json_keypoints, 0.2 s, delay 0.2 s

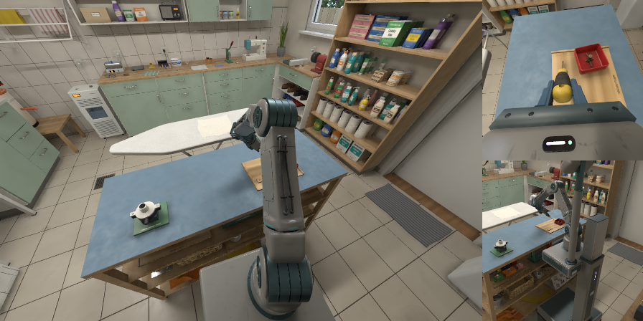R 636 -215 122, 7 -70 -71, -100 -9 -1, 31. Base. Head -18 44. Camera 2 125 709, 68 -22 -70, -30 -95 0
{"arm": {"points": [627.3, -130.9, 207.2, 661.2, -213.2, 122.8, 610.1, -217.7, 122.1]}, "base": [0.0, 0.0, 0.000], "head": [-0.308, 0.770]}

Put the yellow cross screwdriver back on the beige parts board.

{"arm": {"points": [626.8, -112.8, 175.7, 657.4, -194.6, 90.2, 611.5, -198.6, 90.0]}}
